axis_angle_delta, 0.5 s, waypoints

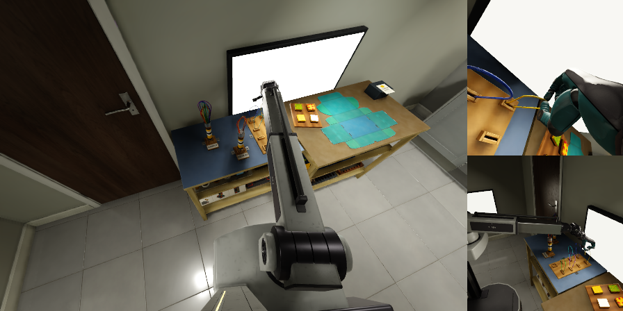R 903 -112 139, 5 -34 -94, 99 12 1, 0, tips 17 39 104, 20 53 102, 7 34 80, -9 30 73, -17 31 64. Base. Camera 25 165 892, 55 -4 -84, -8 -100 0

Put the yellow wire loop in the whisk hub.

position: -2.7 -0.5 8.1; rotation: -0.06 0.05 1.00 9.9; gripper: 0.0; thumb: 0.0 0.1 -0.1; index: 0.0 -0.2 -0.1; middle: 0.0 0.0 -0.1; ring: 0.0 0.0 -0.2; little: 0.1 0.0 0.0
base: 0.0 0.0 0.0
